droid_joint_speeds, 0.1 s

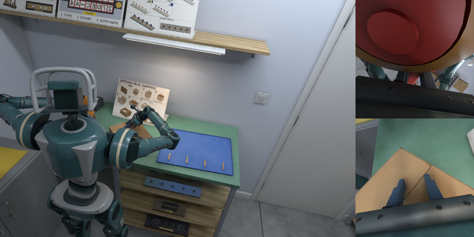R joints 62 32 -69 81 105 -63 -59, 511 -33 119, -5 73 -68, 100 6 0, 42. L joints 96 71 -110 123 120 -34 52, 395 140 188, 17 -76 -63, 30 -57 77, 22. Torso joints 506. Base. Camera -639 -510 1104, 80 9 -59, 18 -98 10

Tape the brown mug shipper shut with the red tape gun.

[0.00, 0.00, 0.00, 0.00, 0.00, 0.00, 0.00, 0.62, -0.52, 0.02, 0.27, 0.49, 0.53, 1.08, 0.06, 1.00, 0.000, 0.000, 0.000, 0.00]
